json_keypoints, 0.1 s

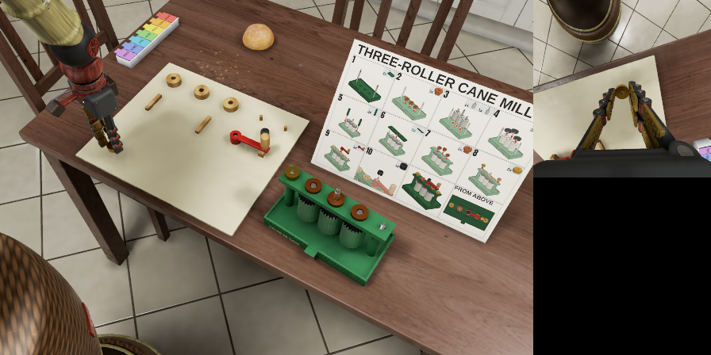R 348 392 65, -1 1 -100, -34 94 1, 28. Camera 356 -373 898, 26 51 -82, 90 -44 1
{"arm": {"points": [348.5, 390.4, 185.1, 355.9, 369.2, 64.8, 339.6, 414.0, 65.4]}}

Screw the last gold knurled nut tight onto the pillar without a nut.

{"arm": {"points": [383.6, 349.8, 206.5, 392.6, 333.4, 86.4, 374.2, 366.3, 86.5]}}
